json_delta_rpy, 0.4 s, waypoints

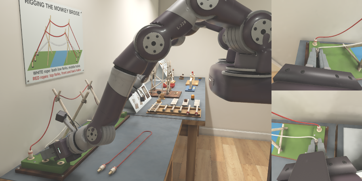R 630 -302 65, 63 18 -75, 28 -96 0, 11. L 632 292 62, 88 -16 -44, -17 -98 0, 11. Base. Camera 180 892 395, 26 -95 -19, -96 -27 0

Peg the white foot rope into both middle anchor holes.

{"right": {"position": {"x": -0.2, "y": 0.6, "z": -6.6}, "rotation": {"roll": 0.0, "pitch": 0.3, "yaw": 0.1}, "grip": 0.00}, "left": {"position": {"x": -1.2, "y": -0.5, "z": -6.3}, "rotation": {"roll": 0.0, "pitch": 0.1, "yaw": 0.0}, "grip": 0.00}, "base": {"forward": 0.1, "left": 0.1, "turn_left": 0.0}}
